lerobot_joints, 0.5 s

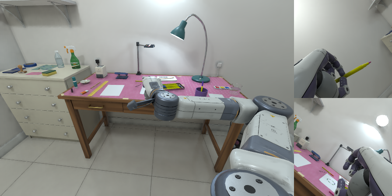R joints 68 88 -61 138 9 -80 84, 517 -420 186, 67 -36 -64, 56 -31 77, 12, tips 17 28 107, 18 66 108, 7 43 74, -10 40 66, -22 39 60. L joints 34 48 -18 138 1 -83 49, 556 300 174, 74 19 -65, -63 -16 -76, 0, tips 18 -37 106, 19 -52 108, 7 -45 63, -10 -43 56, -22 -42 51. Torso joints 452. Base. Head -43 29. Camera 116 -61 441, 64 -60 -48, -68 -73 0
{"right_j1.pos": 68.3, "right_j2.pos": 87.6, "right_j3.pos": -61.2, "right_j4.pos": 138.2, "right_j5.pos": 8.9, "right_j6.pos": -79.5, "right_j7.pos": 84.1, "right_grip.pos": 12, "right_thumb_x.pos": 17.2, "right_thumb_y.pos": 28.0, "right_thumb_z.pos": 106.6, "right_index_x.pos": 17.7, "right_index_y.pos": 65.9, "right_index_z.pos": 107.7, "right_middle_x.pos": 6.6, "right_middle_y.pos": 43.2, "right_middle_z.pos": 74.2, "right_ring_x.pos": -10.1, "right_ring_y.pos": 40.0, "right_ring_z.pos": 65.7, "right_little_x.pos": -21.7, "right_little_y.pos": 38.8, "right_little_z.pos": 59.9, "left_j1.pos": 33.6, "left_j2.pos": 47.7, "left_j3.pos": -17.9, "left_j4.pos": 137.6, "left_j5.pos": 0.8, "left_j6.pos": -82.9, "left_j7.pos": 49.0, "left_grip.pos": 0, "left_thumb_x.pos": 17.5, "left_thumb_y.pos": -36.7, "left_thumb_z.pos": 105.7, "left_index_x.pos": 19.2, "left_index_y.pos": -52.3, "left_index_z.pos": 107.9, "left_middle_x.pos": 6.7, "left_middle_y.pos": -45.3, "left_middle_z.pos": 62.6, "left_ring_x.pos": -10.2, "left_ring_y.pos": -42.8, "left_ring_z.pos": 56.1, "left_little_x.pos": -22.2, "left_little_y.pos": -42.2, "left_little_z.pos": 51.1, "t1.pos": 452.5, "forward.pos": 0.0, "left.pos": 0.0, "turn_left.pos": 0.0, "pan.pos": -42.8, "tilt.pos": 28.7}

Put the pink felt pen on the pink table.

{"right_j1.pos": 68.3, "right_j2.pos": 87.6, "right_j3.pos": -61.1, "right_j4.pos": 138.4, "right_j5.pos": 9.0, "right_j6.pos": -79.6, "right_j7.pos": 84.1, "right_grip.pos": 13, "right_thumb_x.pos": 17.6, "right_thumb_y.pos": 28.1, "right_thumb_z.pos": 106.4, "right_index_x.pos": 17.8, "right_index_y.pos": 66.3, "right_index_z.pos": 107.2, "right_middle_x.pos": 6.2, "right_middle_y.pos": 43.7, "right_middle_z.pos": 73.6, "right_ring_x.pos": -10.1, "right_ring_y.pos": 40.0, "right_ring_z.pos": 65.8, "right_little_x.pos": -21.2, "right_little_y.pos": 38.9, "right_little_z.pos": 59.4, "left_j1.pos": 33.4, "left_j2.pos": 47.9, "left_j3.pos": -17.7, "left_j4.pos": 137.8, "left_j5.pos": 1.0, "left_j6.pos": -82.9, "left_j7.pos": 49.1, "left_grip.pos": 0, "left_thumb_x.pos": 20.0, "left_thumb_y.pos": -57.3, "left_thumb_z.pos": 93.1, "left_index_x.pos": 24.2, "left_index_y.pos": -31.4, "left_index_z.pos": 89.0, "left_middle_x.pos": 6.7, "left_middle_y.pos": -45.3, "left_middle_z.pos": 62.5, "left_ring_x.pos": -10.7, "left_ring_y.pos": -42.2, "left_ring_z.pos": 56.6, "left_little_x.pos": -21.8, "left_little_y.pos": -42.2, "left_little_z.pos": 51.2, "t1.pos": 452.5, "forward.pos": 8.2, "left.pos": 7.5, "turn_left.pos": -14.0, "pan.pos": -42.7, "tilt.pos": 28.7}
